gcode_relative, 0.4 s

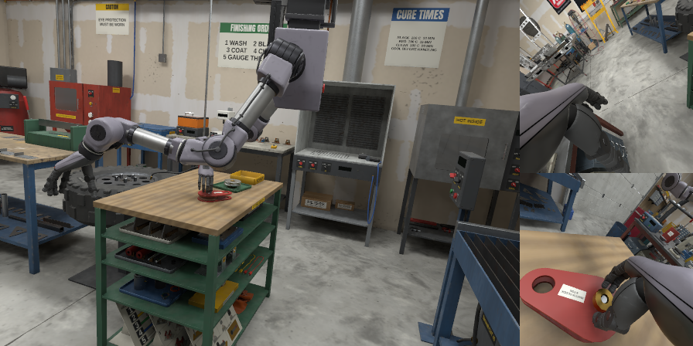R 428 -362 56, -1 -1 -100, -37 93 -1, 45, tips 15 17 124, 23 77 125, 5 76 125, -13 77 122, -34 77 109. L 593 424 220, 0 0 -100, -100 0 0, 96, tips 15 12 123, 26 -105 124, 5 -106 125, -16 -106 122, -40 -102 103. Base. Camera -73 1285 536, 14 -97 -21, -98 -16 9

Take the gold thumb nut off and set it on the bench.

T1 G91 G1 X-0.2 Y0.0 Z0.0 A-0.4 B-0.1 C-49.5 S44.4
